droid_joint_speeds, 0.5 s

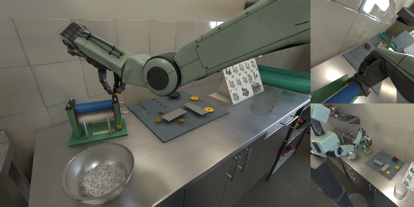R joints -9 53 58 -40 -114 87, 763 -18 197, 0 0 -100, -6 -100 0, 13, tips 19 40 148, 28 69 148, 5 74 151, -16 67 146. Torso joints 750. Base. Camera 209 378 448, 55 -71 -45, -79 -61 -2

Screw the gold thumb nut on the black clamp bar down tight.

[0.00, -0.01, 0.02, 0.00, -0.01, -0.01, 0.69, 0.000, -0.023, 0.001, 0.000, 0.028, 0.001, 0.001, 0.022, -0.002, 0.000, 0.026, 0.000, 0.000, 0.000, 0.000, 0.000]
